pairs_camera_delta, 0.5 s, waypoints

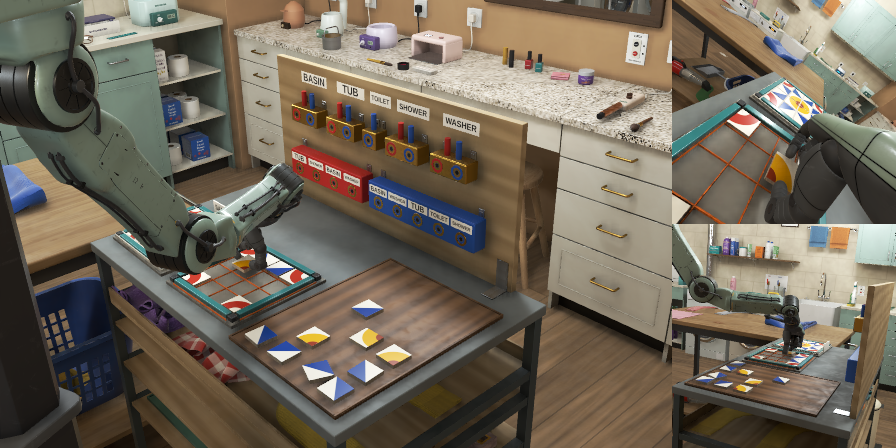R -204 91 1757, 1 89 45, -67 -33 67, 25, tips 22 26 129, 22 86 131, 8 54 76, -13 52 68. Base. Camera 893, -4 -89 -45

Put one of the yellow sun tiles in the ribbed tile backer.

position x=+1 y=+2 z=+0 rotation rx=+0.2 ry=+0.0 rz=+0.1 grip=-15 thumb thumb_x=+0 thumb_y=+9 thumb_z=-3 index index_x=+1 index_y=-9 index_z=-3 middle middle_x=+0 middle_y=+0 middle_z=+0 ring ring_x=+0 ring_y=-1 ring_z=+0 | base forward=+0 left=+0 turn_left=+0.0
